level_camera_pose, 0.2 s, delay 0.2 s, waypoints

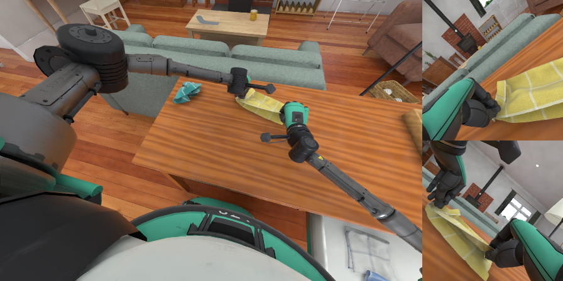R 273 453 376, 13 76 64, 13 -65 75, 0, tips 15 38 125, 17 51 125, 5 47 126, -13 47 122, -28 49 109. L 123 459 478, 5 99 15, -30 16 -94, 0, tips 13 -46 122, 22 -46 124, 2 -51 127, -13 -47 122, -28 -49 109. Base. Head 15 54. Camera 1277, -3 87 48, 100 3 0
R568613344513576564513435575000t500500500i500500500m500500500r500500500l500500500 L531615369505599515470516406000t500500500i500500500m500500500r500500500l500500500 B500500500 E500500

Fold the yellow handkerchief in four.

R568615344512577563513436576000t502523491i502486494m499495497 L530616369505599515470515406000t504487494i498508496m502508496
